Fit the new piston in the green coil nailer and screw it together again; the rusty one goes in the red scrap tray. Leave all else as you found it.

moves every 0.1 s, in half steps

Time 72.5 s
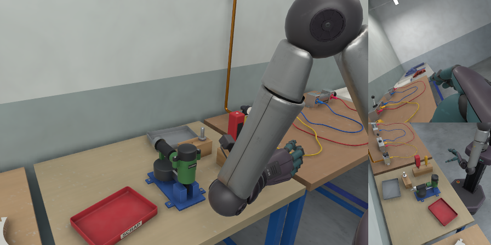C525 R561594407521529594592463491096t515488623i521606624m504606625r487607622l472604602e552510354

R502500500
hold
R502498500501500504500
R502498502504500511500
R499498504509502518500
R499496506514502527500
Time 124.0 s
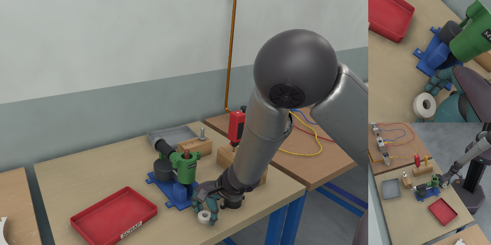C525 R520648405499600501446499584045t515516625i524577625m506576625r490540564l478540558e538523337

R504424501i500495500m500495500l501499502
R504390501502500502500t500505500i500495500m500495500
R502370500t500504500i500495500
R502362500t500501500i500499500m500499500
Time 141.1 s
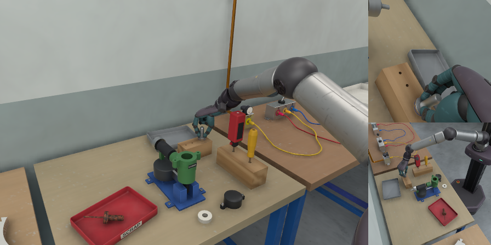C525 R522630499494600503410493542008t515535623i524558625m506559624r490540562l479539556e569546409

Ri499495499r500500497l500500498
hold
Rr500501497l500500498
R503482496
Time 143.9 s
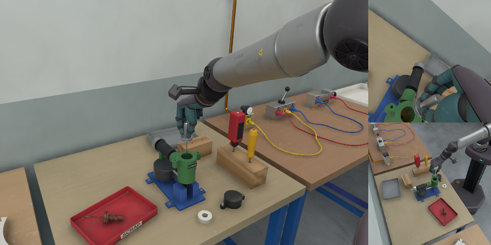C525 R505592427497600506453493588008t515536623i524558625m506558624r490543556l478542551e552508325

Rt501512496m500495498
Rt501509497i499494498m500497499
hold
R502498500
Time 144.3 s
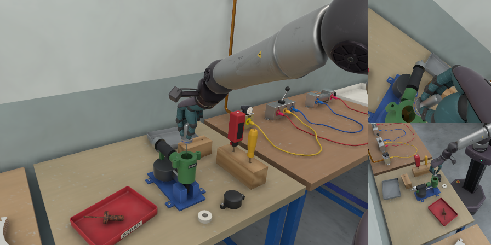C525 R505593427497600506453493588008t515535624i524558625m506559625r490543556l478542551e552508325

hold
R504498503
hold
R504500503
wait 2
R504514501502500502500e492508499
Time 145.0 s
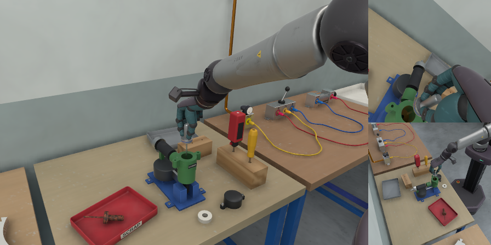C525 R505593427497600506453493588008t515535624i524558625m506559625r490543556l478542551e552508326

R506528499504500503500e487512496
R507538497506500503500
R505538497506500501500
R504534499
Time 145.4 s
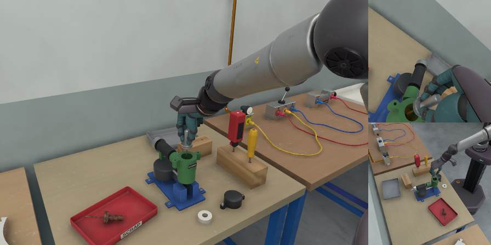C525 R506598427496600509453490588008t515535624i524558625m506559625r490543556l478542551e550510326

R504528501
R504522501
R504520501
R504520499
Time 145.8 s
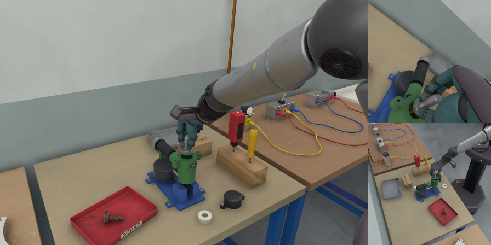C525 R506603427496599510453490588008t515535624i524558625m506559625r490543556l478542551e549510327

R504520499t501510497i498493498m500496498
R504516501t501512497i498492498m500495498
Rt501514496i498491497m500494497
Rt501515495
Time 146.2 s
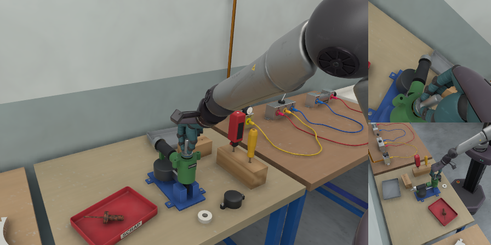C525 R506605427496599510453490588008t515535624i523557625m506559625r490543556l478542551e549510329

R502502500
Rt502515495
hold
R502506500
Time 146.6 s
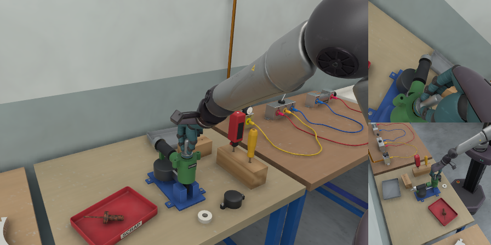C525 R506605427496599510453490588007t515536624i524557625m506559625r490543556l478542551e549510329

R502514500
R504518501
R504516501
R504508503
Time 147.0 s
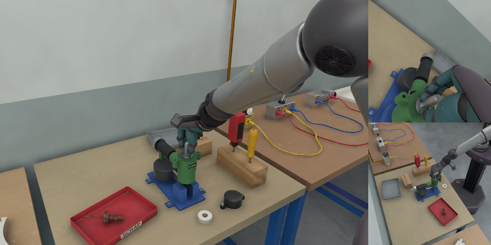C525 R506608427496599510453490588007t515536624i524557625m506559624r490543556l478542551e549510330

hold
R502498500t501507498i499495498m500497499
R502498500t499500500i500499500m500499500
Rt500498500i500502500m500502500
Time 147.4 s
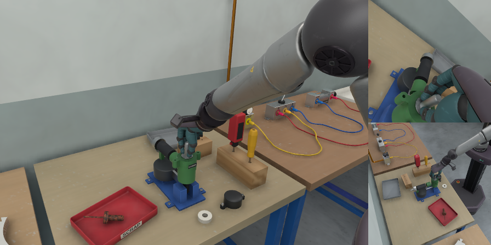C525 R506608427496599510453490588009t515535624i524558625m506559625r490543556l478542551e549510330

Rt500496500i500504500m500504500
Ri500504500m500504500
Rm500503500
Ri500503500r500498504l500499503
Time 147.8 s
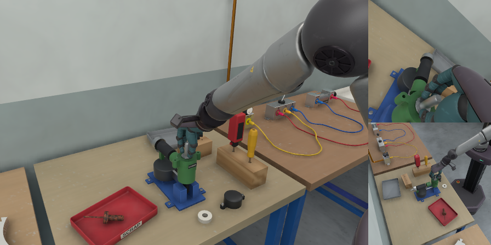C525 R506608427496599510453490588017t515531624i524562625m506563625r490543556l478542551e549510330

Rt500499500r500499503
R502484500r500498507l501498506
R502460500t500499500m500501500r500500504l501499503
R504438501r500500504e509496469
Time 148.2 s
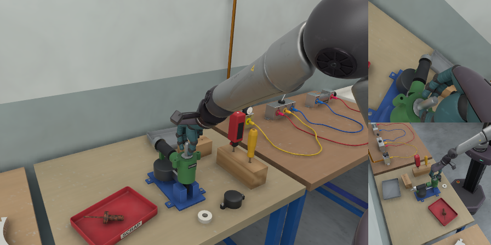C525 R506604427496599510453490588019t515530624i524564625m506564625r490541562l479539556e549510329

R504428499r500500502l500500502
R511438498496496499500r500500502
R519460495487488494500r500500502
R526486492483484493500r500500502l500500502
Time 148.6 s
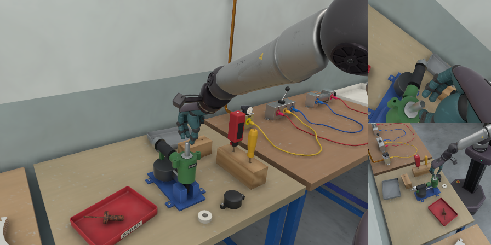C525 R507595426497600506450493586019t515530624i524564625m506564625r490541565l478539558e552508325

R523508494487486494500r500499501
R517522495492490497500r500499501l501500501
R509530497
R506530499
